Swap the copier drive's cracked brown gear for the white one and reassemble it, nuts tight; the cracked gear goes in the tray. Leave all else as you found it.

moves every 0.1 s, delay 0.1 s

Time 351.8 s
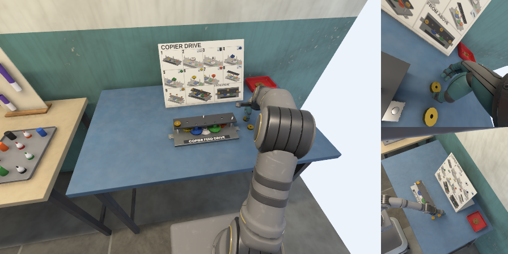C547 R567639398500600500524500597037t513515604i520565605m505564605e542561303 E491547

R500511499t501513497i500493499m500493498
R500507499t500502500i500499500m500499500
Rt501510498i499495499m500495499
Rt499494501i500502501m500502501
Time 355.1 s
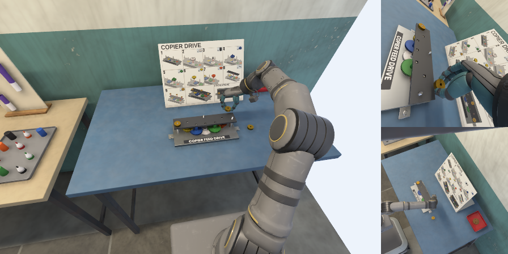C547 R539622392500600500411500546020t513523604i520556606m505555605e552566306 E491547

R465501492499455500500t501513497i498492498
R462501492499455500500
R459501491499455500500
R460501491500459500500
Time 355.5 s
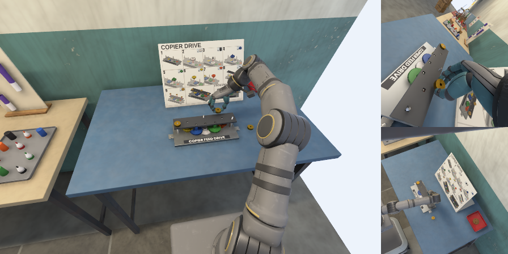C547 R528622389500600500400500496020t512523604i520555606m505555605e550575316 E491547

R464502492500466500500
R473502494500476500500
hold
R494500498
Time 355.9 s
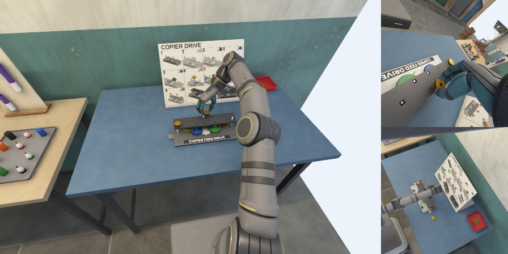C547 R515622387501600500411501455020t512523604i520556606m505555605e542584324 E491547

hold
hold
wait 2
R500501500
R500503501
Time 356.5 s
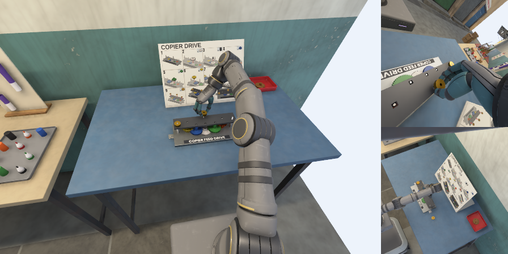C547 R514622386501600500413500451020t512523604i520556606m505555605e540585325 E491547

R500504501
R500505501
R500505500
R501506500
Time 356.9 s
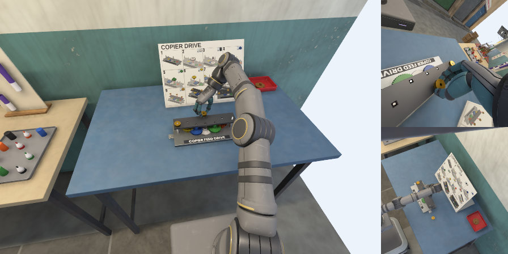C547 R514624387501600500413501451020t512523604i520556606m505555605e540586325 E491547

R501506500
R501506500
R500505500
hold
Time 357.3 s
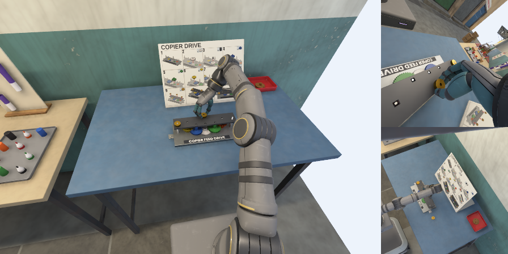C547 R514626387501600500413501451020t512523604i520556606m505555605e541585325 E491547

hold
Rt502515496i499491497
Rt502517495i499490497m500495499
Rt502518494i499489496m500494498
Ri498489497
hold
R500501500500504501500
R501501499500511501500
R501501499500523501500
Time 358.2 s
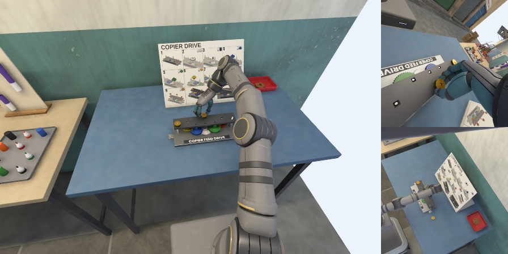C547 R514626387500600500412500452019t512523604i520555606m505554605e541585325 E491547

R501500499500534500500
R501500499500547500500
R501500499499558500500
R500500499500565500500
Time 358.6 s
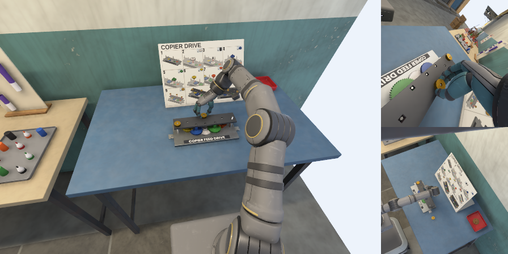C547 R514626386500600500402500483019t511523604i520555605m505554605e546574317 E491547

R499500499500569500500
R499499500500570500500
R499499501500571500500t505519494
R499499501500569500500
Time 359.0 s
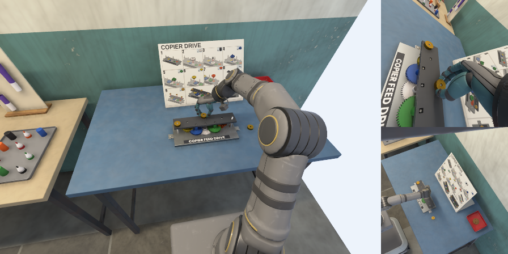C547 R514626386500600500416500555019t510523604i520554605m505554605e543559300 E491547

R499499501500564500500
R499500501500559500500e466492481
R499500501500557500500
R499500500500556499500e465501495
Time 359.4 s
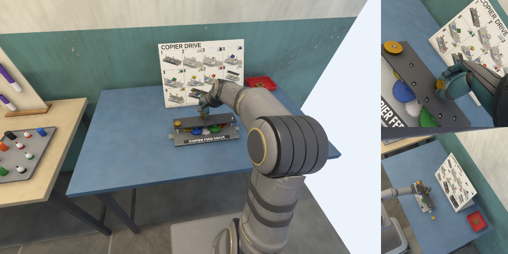C547 R514626387500600498476501597019t511523604i520555606m505554605e533553289 E491547

R499500500501559499500t506519494
R499500500501564498500
R499500500501568498500
R498501501500570498500
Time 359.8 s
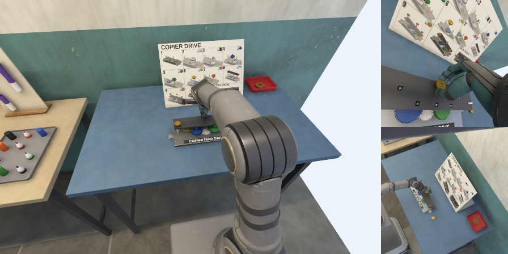C547 R514626386498600499541502591019t512523604i520555606m505555605e522554289 E491547

R498501501500571498500
R499501501500571498500
R499501501500571499500
R500501501499571499500
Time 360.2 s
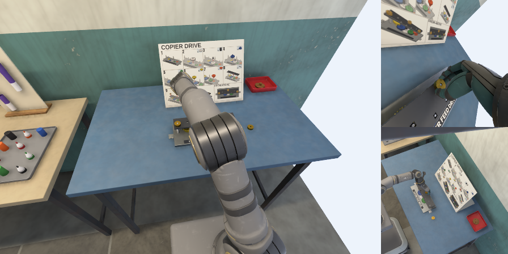C547 R514626386499600500594501534019t512523604i520555606m505554605e510564300 E491547

R500501501499559499500
R500501500499537499500
R500501500499516500500
hold
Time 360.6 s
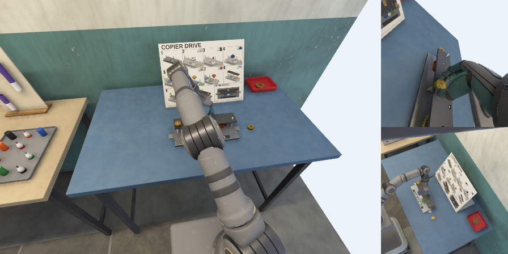C547 R514626386500600500594500467019t512523604i520555606m505555605e507581316 E491547

hold
hold
R501500500500500500500
hold
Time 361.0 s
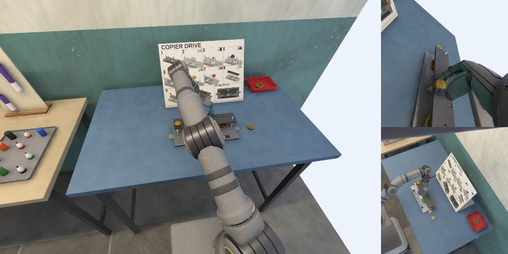C547 R514627386500600500593500463019t512523604i520555606m505554605e508582318 E491547

hold
hold
R500500501500497500500t504516495i499490497m500495499
R500501501499493500500t502507499i499496499m500498500
R500501501499483500500t500499500i500501500m500501500
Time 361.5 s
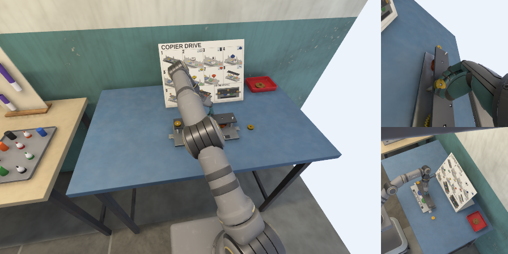C547 R514626386499600500593501463019t512523604i520555606m505554605e508582317 E491547

R500501501500471500500t500499500
R499500500500455500500t500499500i500502500m500502500
R499499500501441500500t500498500i500502500m500502500
R500498499500431500500t500496500i500505500m500504500
